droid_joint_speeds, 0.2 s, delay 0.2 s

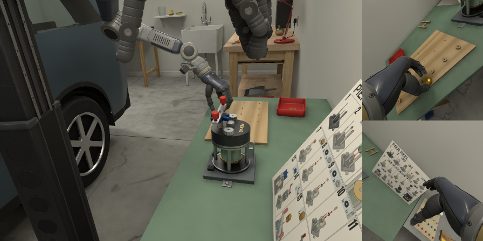R joints 92 49 -53 120 61 -100 1, 369 -392 1248, 0 0 -100, 100 0 0, 96, tips 15 -12 123, 21 106 124, 4 106 125, -13 107 122, -28 104 102. L joints 95 41 -115 79 61 -31 -32, 420 308 898, 1 0 -100, -92 40 -1, 28, tips 15 -25 125, 24 -68 125, 6 -69 126, -10 -40 66, -21 -39 60. Torso joints 816. Base. Camera 387 -644 1288, -11 90 -42, 99 8 -8

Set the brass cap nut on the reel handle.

[0.00, 0.00, 0.00, 0.00, 0.00, 0.00, 0.00, 0.00, 0.000, 0.000, 0.000, 0.000, 0.000, 0.000, 0.000, 0.000, 0.000, 0.000, 0.000, 0.000, 0.000, 0.000, 0.000, -0.05, -0.06, -0.02, -0.18, 0.11, 0.11, -0.16, 0.70, 0.000, 0.000, 0.000, 0.000, 0.000, 0.000, 0.000, 0.000, 0.000, 0.000, 0.000, 0.000, 0.000, 0.000, 0.000, 0.000, 0.000, 0.000, 0.00]
